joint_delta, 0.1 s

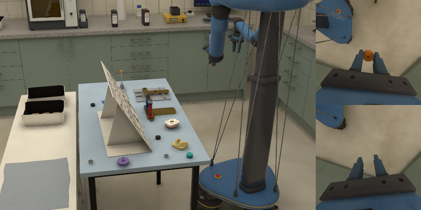R joints 10 30 76 0 -106 60, 600 -308 106, 0 0 -100, 94 34 0, 33. L joints -30 20 88 0 -108 -60, 487 -18 81, 0 1 -100, 100 0 0, 31. Torso joints 789. Base. Camera -1888 1560 1065, 82 -39 -42, -43 -90 0

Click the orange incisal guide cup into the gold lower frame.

R499500501500499501500 L520482525501492505469 B500500500
